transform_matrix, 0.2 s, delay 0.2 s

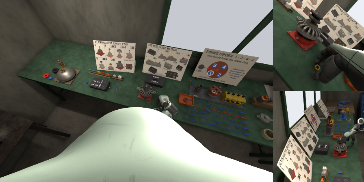R 466 -224 20, 2 0 -100, 100 -7 2, 35, tips 20 27 149, 31 81 150, 8 80 150, -13 49 79. Camera 96 -1 918, 50 -1 -87, -2 -100 0
matrix: 0.068 0.997 0.025 0.466 0.998 -0.068 -0.004 -0.224 -0.002 0.025 -1.000 0.020; gripper: 0.035; thumb: 0.020 0.027 0.149; index: 0.031 0.081 0.150; middle: 0.008 0.080 0.150; ring: -0.013 0.049 0.079

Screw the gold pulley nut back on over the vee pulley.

matrix: 0.068 0.997 0.024 0.466 0.998 -0.068 -0.004 -0.224 -0.002 0.025 -1.000 0.019; gripper: 0.021; thumb: 0.020 0.032 0.149; index: 0.031 0.071 0.150; middle: 0.008 0.072 0.150
